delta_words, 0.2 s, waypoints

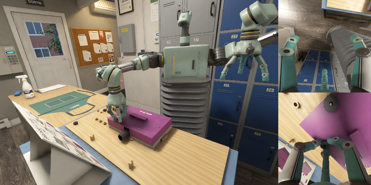R -133 354 594, 0 100 0, 96 0 -29, 20, tips 0 -18 146, 19 5 146, -11 12 146. L 450 158 569, 0 100 0, -100 0 4, 142, tips 0 82 147, 71 -41 147, -71 -41 147. Base. Camera 445, -2 34 94, 100 7 0

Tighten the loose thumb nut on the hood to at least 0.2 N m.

R right 1 up 2 away 2 tipaway 0 open 1t500498500i502501500m498500500 L right 0 B500500500
